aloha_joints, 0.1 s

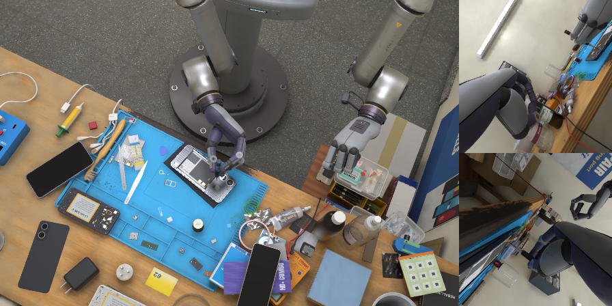R joints -28 68 99 -7 -59 -107, 674 114 83, 100 1 -6, -2 99 -10, 5, tips 16 40 137, 23 62 138, 5 61 137, -12 59 134. L joints 25 35 120 -43 -55 -26, 620 385 113, 71 6 -70, -63 49 -60, 0, tips 16 -44 111, 23 -54 112, 6 -32 82, -11 -29 72. Camera 1059 178 1154, -37 -4 -93, -28 96 7
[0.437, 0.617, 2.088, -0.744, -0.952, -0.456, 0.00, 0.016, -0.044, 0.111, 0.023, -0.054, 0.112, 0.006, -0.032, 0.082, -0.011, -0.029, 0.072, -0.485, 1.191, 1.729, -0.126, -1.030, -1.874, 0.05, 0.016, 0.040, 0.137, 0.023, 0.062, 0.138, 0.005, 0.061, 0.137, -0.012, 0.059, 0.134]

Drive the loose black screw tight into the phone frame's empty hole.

[0.437, 0.617, 2.087, -0.744, -0.952, -0.456, 0.01, 0.017, -0.042, 0.112, 0.023, -0.056, 0.113, 0.005, -0.032, 0.083, -0.011, -0.029, 0.072, -0.484, 1.191, 1.733, -0.126, -1.034, -1.875, 0.00, 0.017, 0.073, 0.122, 0.021, 0.041, 0.128, 0.005, 0.052, 0.132, -0.012, 0.053, 0.132]
